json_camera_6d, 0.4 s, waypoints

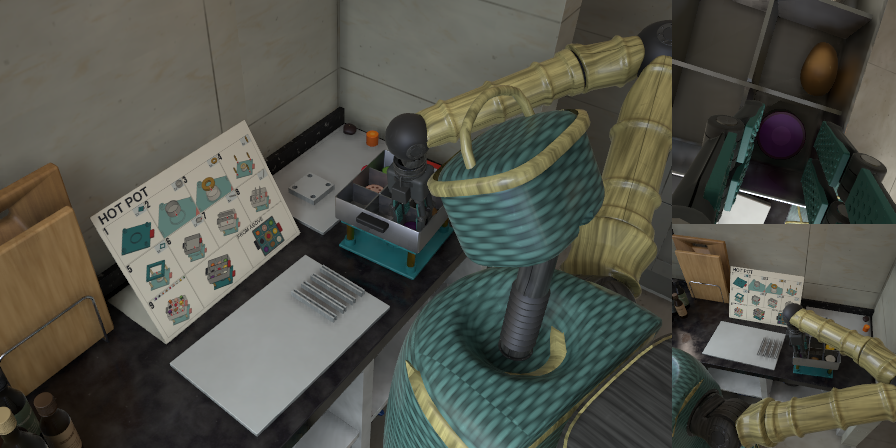R 161 -19 1450, 12 61 78, 83 37 -42, 41. Base. Camera 1121, -1 -74 -67
{"arm": {"position": [0.161, -0.019, 1.450], "rotation": [0.541, -0.699, 0.467, 0.832, 0.367, -0.415], "gripper": 0.041}, "base": [0.000, 0.000, 0.000]}

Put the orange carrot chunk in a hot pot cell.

{"arm": {"position": [0.156, -0.041, 1.438], "rotation": [0.541, -0.700, 0.466, 0.832, 0.367, -0.416], "gripper": 0.041}, "base": [0.000, 0.000, 0.000]}
